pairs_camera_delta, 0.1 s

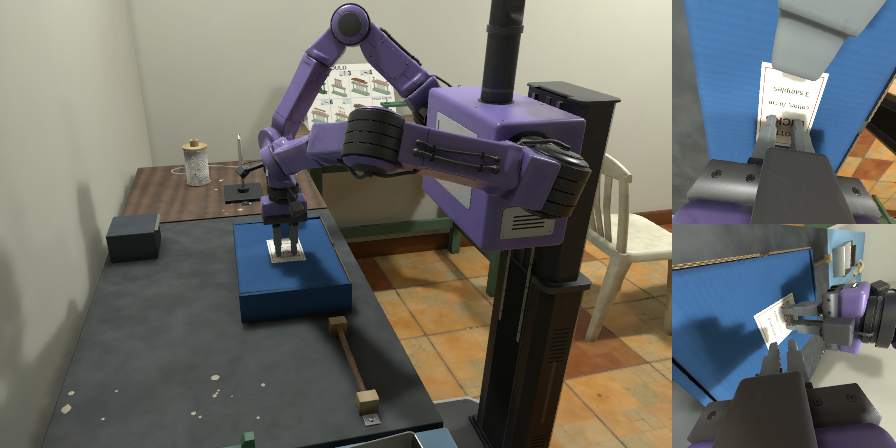R -137 -26 1260, 8 88 -47, 6 -47 -88, 13. L -112 55 1195, 0 91 42, 98 -9 18, 24. Base. Camera 626, 0 -91 -42

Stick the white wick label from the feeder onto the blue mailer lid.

R: position x=-1 y=+1 z=+0 rotation rx=+0.0 ry=+0.0 rz=-0.1 | L: position x=+0 y=+4 z=+1 rotation rx=-0.1 ry=+0.3 rz=-0.5 grip=+1 | base forward=+0 left=+0 turn_left=+0.0
